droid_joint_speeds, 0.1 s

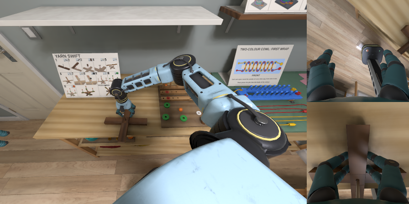R joints 86 29 -108 85 -92 70 3, 507 -128 25, 0 0 -100, -60 -80 0, 34, tips 19 -25 131, 19 25 131, -19 24 131, -19 -25 131. L joints 114 63 -98 98 -77 102 -54, 467 313 282, 0 0 -100, 0 -100 0, 112, tips 19 66 131, 19 -66 131, -19 -66 131, -19 66 131. Torso joints 690. Base. Head -37 51. Camera 115 -45 584, 51 -38 -77, -60 -80 0

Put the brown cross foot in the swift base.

[0.00, 0.00, 0.00, 0.00, 0.00, 0.00, 0.00, 0.83, 0.000, 0.000, 0.000, 0.000, 0.000, 0.000, 0.000, 0.000, 0.000, 0.000, 0.000, 0.000, 0.00, 0.00, 0.00, 0.00, 0.00, 0.00, 0.00, 0.00, 0.000, 0.000, 0.000, 0.000, 0.000, 0.000, 0.000, 0.000, 0.000, 0.000, 0.000, 0.000, 0.000, 0.000, 0.000, 0.00, 0.00, 0.00]
